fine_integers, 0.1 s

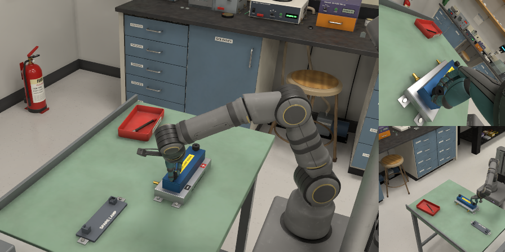R 456 81 81, 1 1 -100, 14 -99 -1, 17, tips 13 23 104, 18 54 105, 3 52 105. Base. Camera 43 1015 842, 32 -80 -50, -92 -40 5
45607,8111,8130,-31248,-2154,-89,1726,1307,2313,10420,1809,5389,10453,315,5209,10483,0,0,0

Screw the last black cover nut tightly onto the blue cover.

45544,7983,8182,-30499,7495,-22,212,1460,4026,9890,1728,4522,10171,396,4836,10291,2,-18,-3
